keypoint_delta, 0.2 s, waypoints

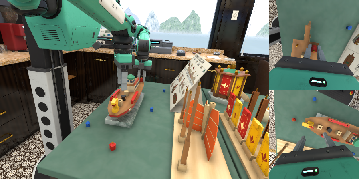R -40 201 570, 0 100 0, -26 0 97, 66. L 57 297 943, 0 100 1, 97 0 -23, 21. Base. Camera 1200, 2 36 93, 100 -4 0

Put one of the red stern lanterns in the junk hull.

L500503500480501506520501496 B500500500
